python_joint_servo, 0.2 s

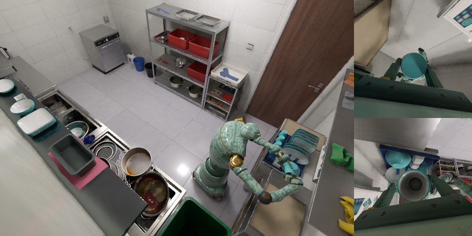R joints 107 50 -92 91 -69 66 98, 574 -139 1027, 12 74 -66, -98 -1 -18, 94. L joints 46 10 -36 97 89 -40 -98, 572 -85 1018, 38 -92 6, 33 19 92, 59. Torso joints 254. Base. Camera -202 -1011 2499, -19 62 -76, 95 30 1
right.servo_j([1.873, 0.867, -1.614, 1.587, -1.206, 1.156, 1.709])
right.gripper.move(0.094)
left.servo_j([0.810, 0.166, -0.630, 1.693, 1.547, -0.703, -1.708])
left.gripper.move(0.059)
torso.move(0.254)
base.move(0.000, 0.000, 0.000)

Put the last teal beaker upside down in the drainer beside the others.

right.servo_j([1.874, 0.872, -1.614, 1.589, -1.206, 1.160, 1.705])
left.servo_j([0.808, 0.174, -0.626, 1.697, 1.558, -0.704, -1.710])
left.gripper.move(0.049)
